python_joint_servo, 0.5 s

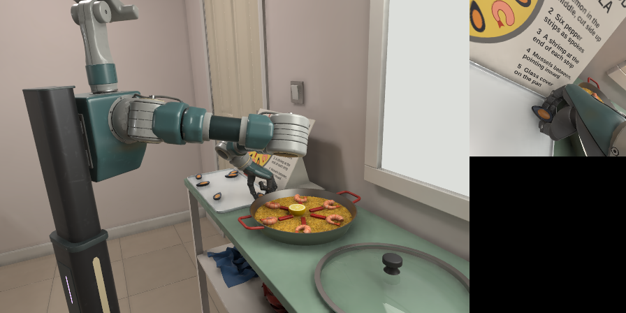R joints 74 61 -100 128 34 -91 115, 447 -223 18, 0 0 -100, 77 -64 0, 24, tips 15 27 124, 24 66 125, 6 67 125, -10 40 64, -21 39 57. Torso joints 701. Base. Camera -451 -848 475, 75 61 -27, 61 -79 -7
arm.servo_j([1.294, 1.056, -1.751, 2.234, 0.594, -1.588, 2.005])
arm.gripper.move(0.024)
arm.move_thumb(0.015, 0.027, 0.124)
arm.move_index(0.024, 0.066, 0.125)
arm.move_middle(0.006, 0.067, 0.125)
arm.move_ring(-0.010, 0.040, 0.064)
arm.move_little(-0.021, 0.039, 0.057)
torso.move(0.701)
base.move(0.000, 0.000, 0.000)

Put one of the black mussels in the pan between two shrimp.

arm.servo_j([1.342, 1.106, -1.709, 2.282, 0.654, -1.599, 1.927])
arm.gripper.move(0.009)
arm.move_thumb(0.016, 0.033, 0.123)
arm.move_index(0.024, 0.063, 0.124)
arm.move_middle(0.006, 0.065, 0.124)
arm.move_ring(-0.010, 0.040, 0.058)
arm.move_little(-0.021, 0.039, 0.054)
